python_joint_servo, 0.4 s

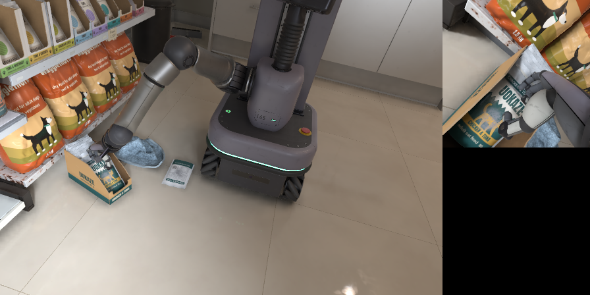R joints 126 23 -28 95 -56 -31 127, 379 -502 94, 0 0 -100, -34 -94 0, 31, tips 12 10 91, 13 70 91, 5 36 63, -8 34 55. Torso joints 11. Camera 1085 -10 829, -80 -11 -59, -24 96 16
arm.servo_j([2.201, 0.397, -0.487, 1.665, -0.982, -0.548, 2.211])
arm.gripper.move(0.031)
arm.move_thumb(0.012, 0.010, 0.091)
arm.move_index(0.013, 0.070, 0.091)
arm.move_middle(0.005, 0.036, 0.063)
arm.move_ring(-0.008, 0.034, 0.055)
torso.move(0.011)

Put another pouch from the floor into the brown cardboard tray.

arm.servo_j([2.291, 0.395, -0.512, 1.691, -0.969, -0.586, 2.151])
arm.gripper.move(0.030)
arm.move_thumb(0.013, 0.010, 0.091)
arm.move_index(0.013, 0.069, 0.091)
